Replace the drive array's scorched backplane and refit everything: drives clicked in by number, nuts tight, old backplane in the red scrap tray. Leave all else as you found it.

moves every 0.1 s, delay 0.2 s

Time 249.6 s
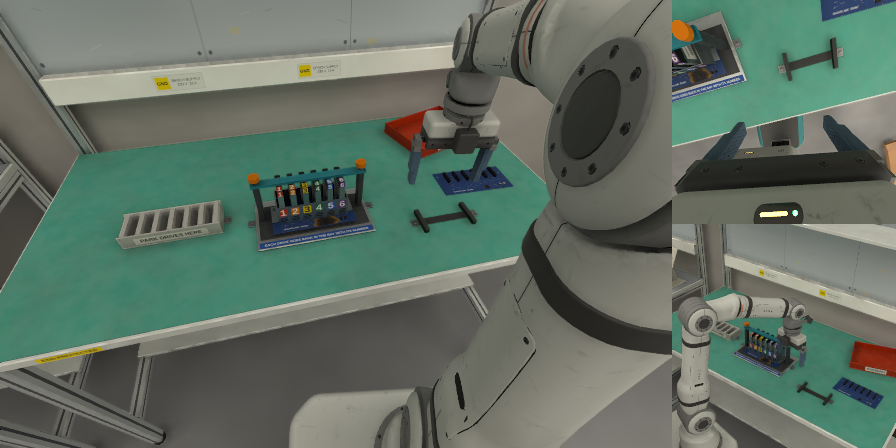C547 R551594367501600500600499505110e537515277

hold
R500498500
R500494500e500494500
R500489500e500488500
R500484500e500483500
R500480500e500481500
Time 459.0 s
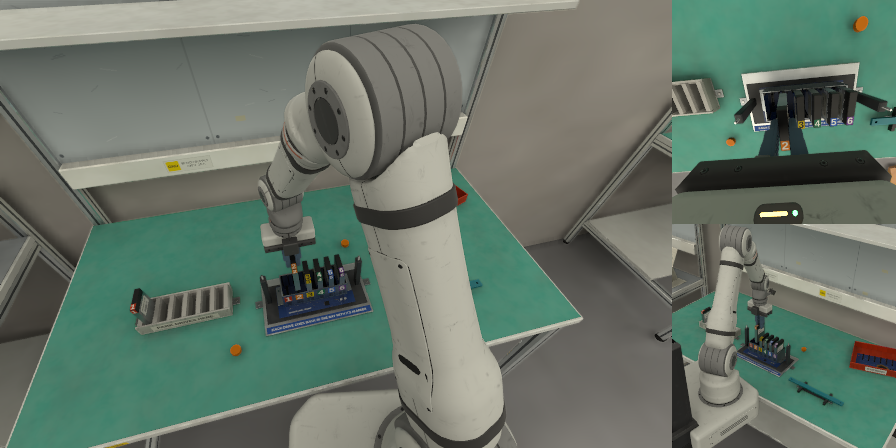C547 R474656362500600500597500524013e508528308

R500518500
R500517500
R500517500
R500514500
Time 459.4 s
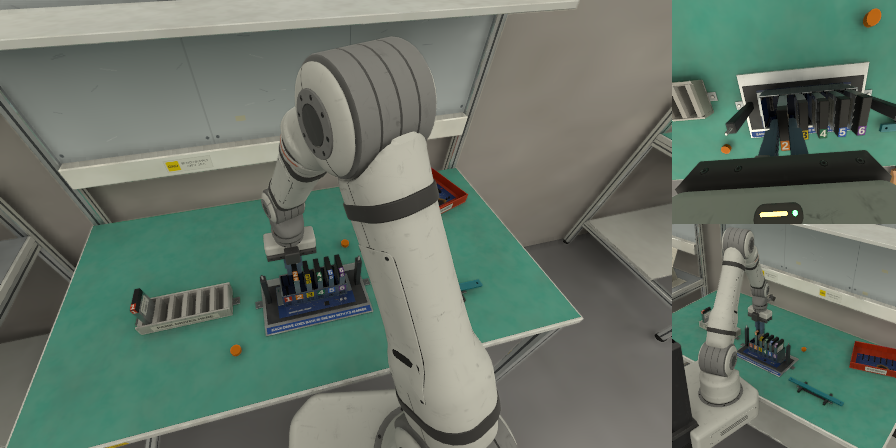C547 R474664362500600500597500524013e505531313

R500512500
R500511500
R499514501
R499515501
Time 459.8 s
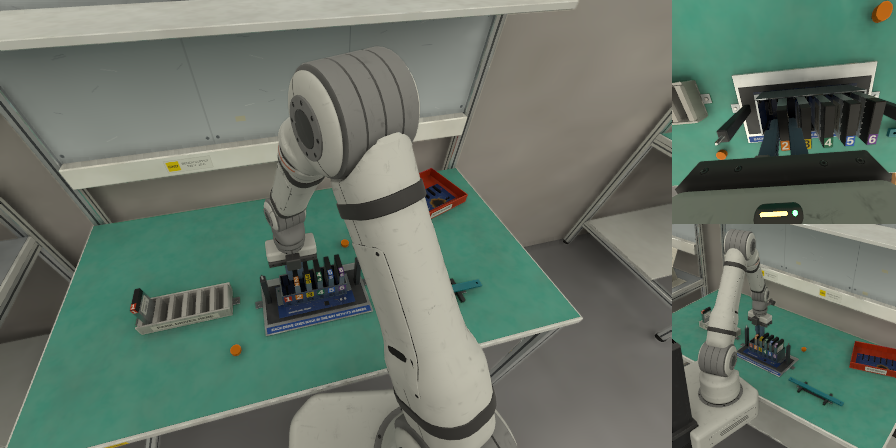C547 R473669362500600500597500524013e503534317

R499514501
R499506501
R499498500
R499496500
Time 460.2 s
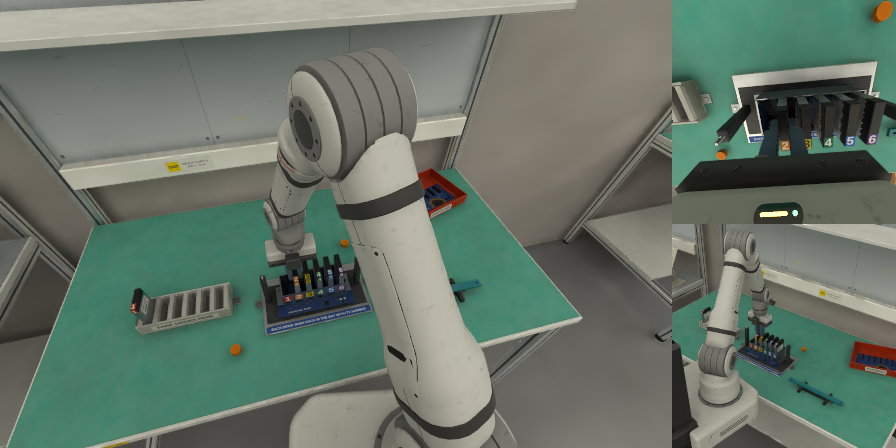C547 R473668363500600500597500524013e502534317

hold
hold
R499497501500501500510
R499497500500501500506
R500497500
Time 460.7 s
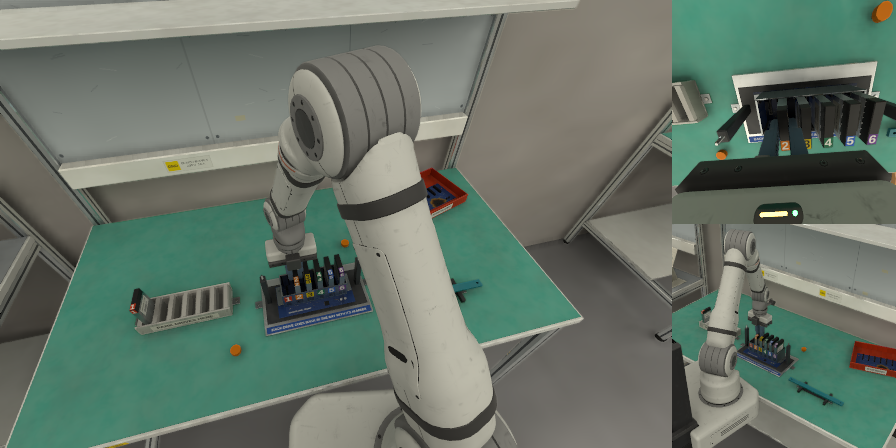C547 R474668362500600500597500524013e503533316

hold
hold
hold
R500493500
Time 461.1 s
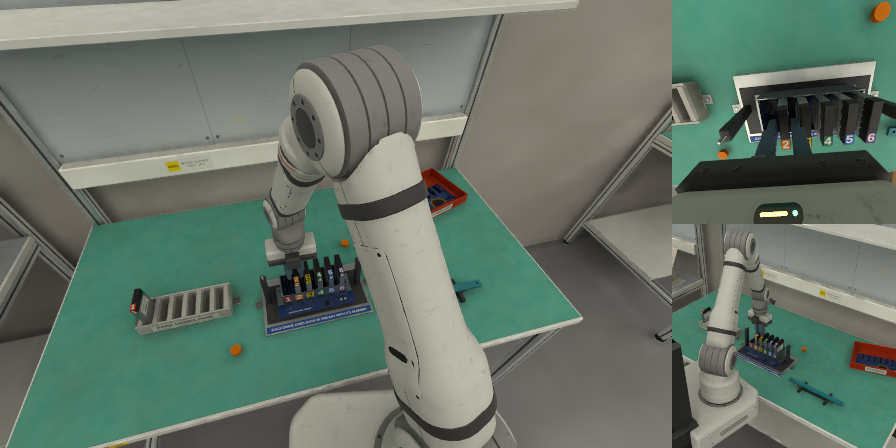C547 R474668362500600500597500523019e503533316

R500481500
R495468499
R487458496
R473461494500499499503
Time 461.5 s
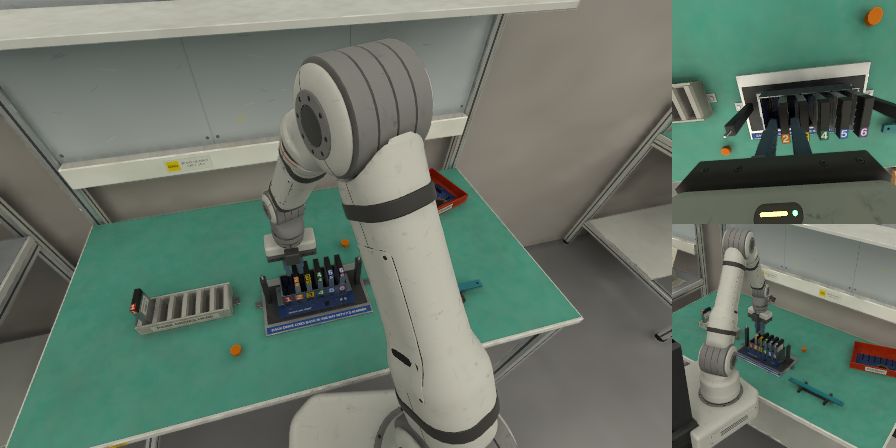C547 R474662362500600500597500523019e505531313

R459475492
R449490492
R445498491500500499500
R445500491
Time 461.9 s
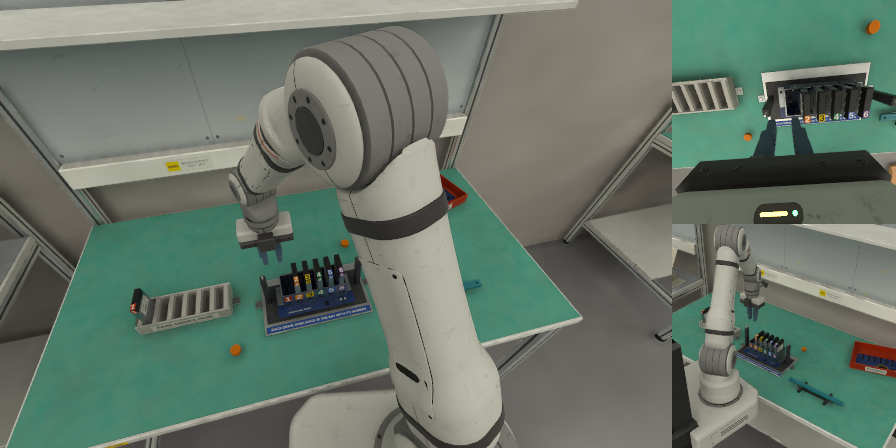C547 R460648360501600500597499524022e504527305

R445501490
R446501490500500500500
R446501491
R446501491500500500500
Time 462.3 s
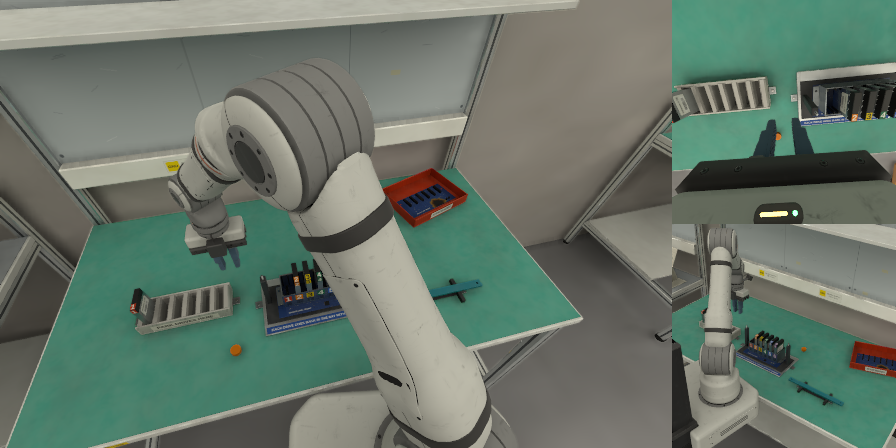C547 R436648356502600500597498524022e492533305

R446501491500500499500
R445501491
R445502490
R446502490500500500500
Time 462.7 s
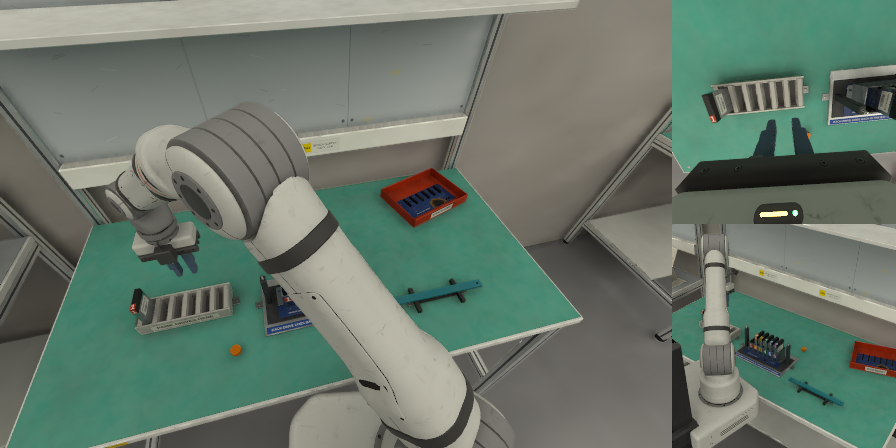C547 R412649352504600501597496524022e478542306

R446503491
R450512492501500500500
R458527493
R472534495500499500500
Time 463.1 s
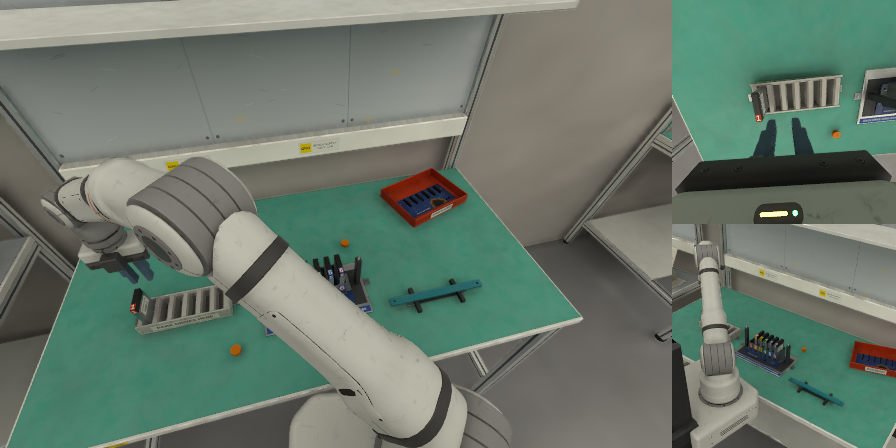C547 R388650348505600501597495524022e464556306

R487533499
R496523500
R500510500
hold
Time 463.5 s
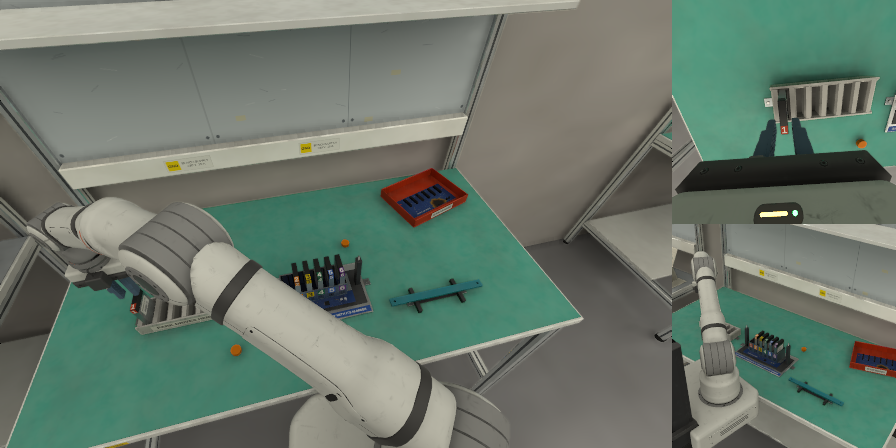C547 R378664346506600501597494524022e454572306

hold
hold
R501505500
R501511499500500499500
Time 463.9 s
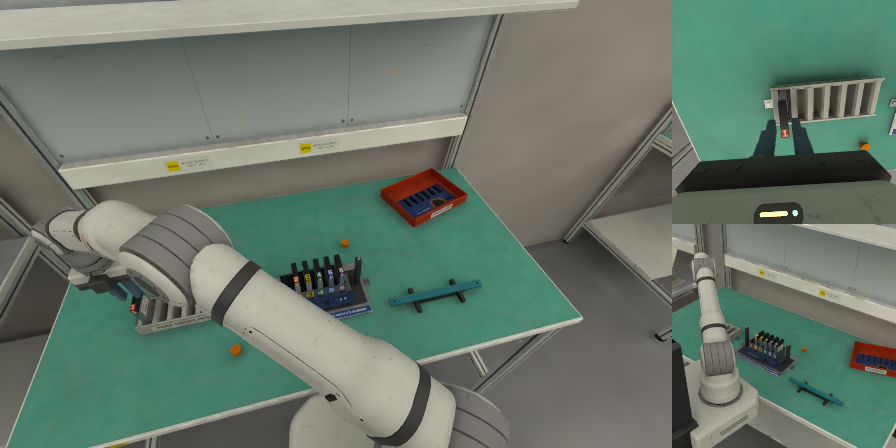C547 R378665346505600501597495524022e453573307

R501517500
R501519500
R501512500
R501504500
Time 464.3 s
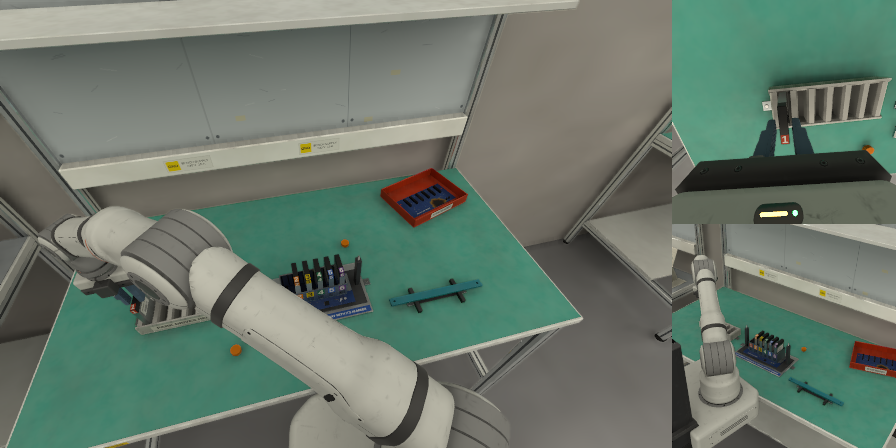C547 R378671346506600501597494524022e452575307

hold
R500500500500500500478
hold
hold
R500499500
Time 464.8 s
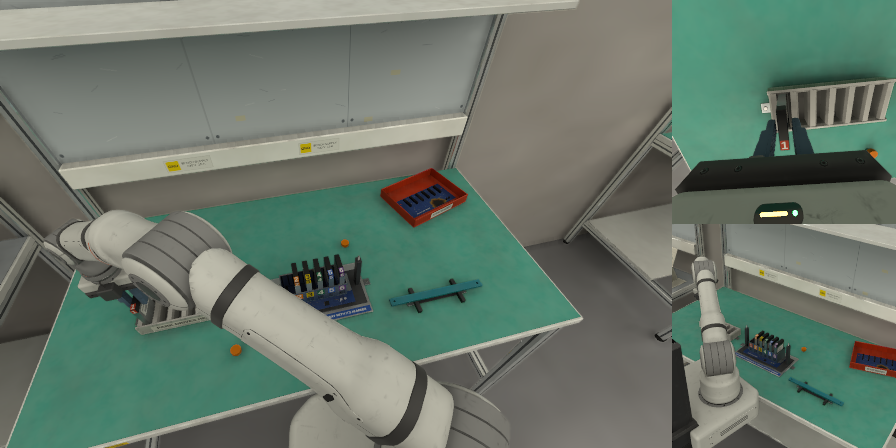C547 R379673346506600501597494524022e452577307

R500497500
R499487500
R499474499
R498460499
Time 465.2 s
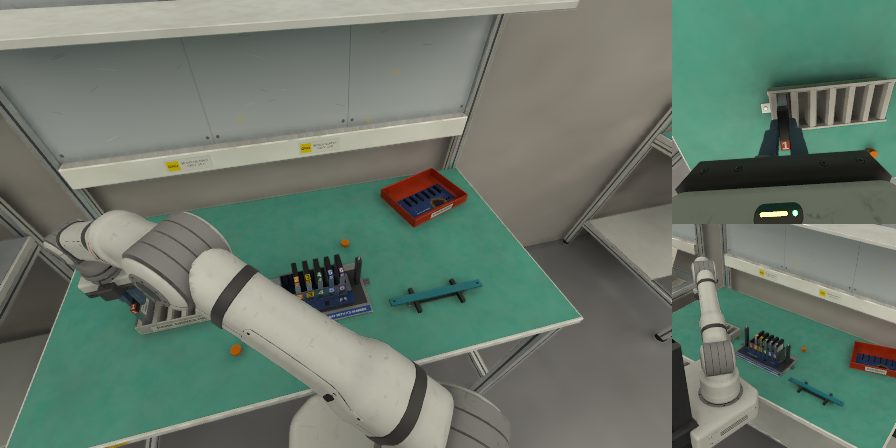C547 R379673346506600501597494524013e452577307

R499449499
R503445500
R511448501
R527460504
